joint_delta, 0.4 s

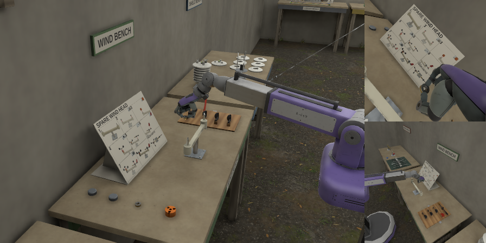R joints 15 93 181 20 -62 -35, 790 -129 180, -1 0 -100, 96 26 -1, 2, tips 18 32 104, 18 65 104, 7 33 70, -8 29 65, -17 31 57. Torso joints 693. Base. Camera 226 1351 938, 33 -84 -44, -93 -38 2

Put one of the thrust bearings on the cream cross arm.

R592507502543458410498t500506497i501495498m500500500r500500499l501499501 B500500500
